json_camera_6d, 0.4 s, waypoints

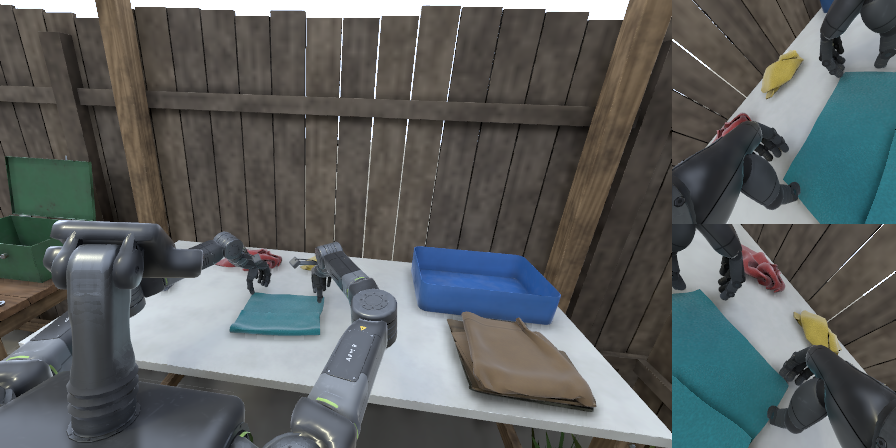R -62 242 1065, -3 94 33, -21 -33 92, 46, tips 15 16 124, 21 77 125, 4 78 126, -13 78 122, -28 79 109. L -272 222 1088, -4 94 34, -51 28 -82, 46, tips 15 -16 124, 21 -77 125, 4 -78 125, -13 -78 121, -27 -80 109. Base. Camera 641, 4 -94 -35
{"right": {"position": [-0.062, 0.242, 1.065], "rotation": [-0.977, 0.039, -0.210, -0.211, -0.332, 0.919], "gripper": 0.046, "thumb": [0.015, 0.016, 0.124], "index": [0.021, 0.077, 0.125], "middle": [0.004, 0.078, 0.126], "ring": [-0.013, 0.078, 0.122], "little": [-0.028, 0.079, 0.109]}, "left": {"position": [-0.272, 0.222, 1.088], "rotation": [0.861, 0.206, -0.466, -0.508, 0.279, -0.815], "gripper": 0.046, "thumb": [0.015, -0.016, 0.124], "index": [0.021, -0.077, 0.125], "middle": [0.004, -0.078, 0.125], "ring": [-0.013, -0.078, 0.121], "little": [-0.027, -0.080, 0.109]}, "base": [0.000, 0.000, 0.000]}

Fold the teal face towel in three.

{"right": {"position": [-0.062, 0.243, 1.070], "rotation": [-0.977, 0.039, -0.211, -0.211, -0.344, 0.915], "gripper": 0.046, "thumb": [0.015, 0.016, 0.124], "index": [0.021, 0.077, 0.125], "middle": [0.004, 0.078, 0.126], "ring": [-0.012, 0.077, 0.121], "little": [-0.028, 0.080, 0.109]}, "left": {"position": [-0.269, 0.226, 1.095], "rotation": [0.882, 0.200, -0.428, -0.470, 0.291, -0.833], "gripper": 0.046, "thumb": [0.015, -0.016, 0.124], "index": [0.021, -0.078, 0.125], "middle": [0.004, -0.078, 0.125], "ring": [-0.013, -0.078, 0.121], "little": [-0.027, -0.080, 0.109]}, "base": [0.000, 0.000, 0.000]}
